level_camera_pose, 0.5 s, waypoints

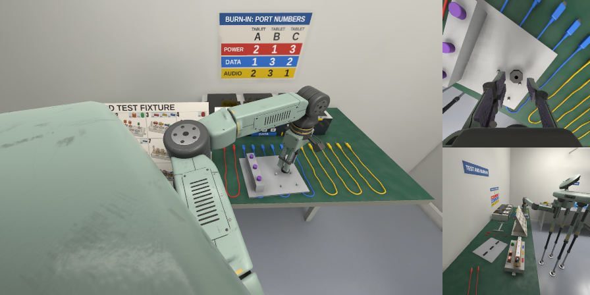R 250 473 457, 0 100 1, 79 -1 62, 41. Base. Head 52 41. Camera 535, 0 66 75, 100 0 0
R563618364500600501579499562041 B500500500 E500500

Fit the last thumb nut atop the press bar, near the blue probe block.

R562626365
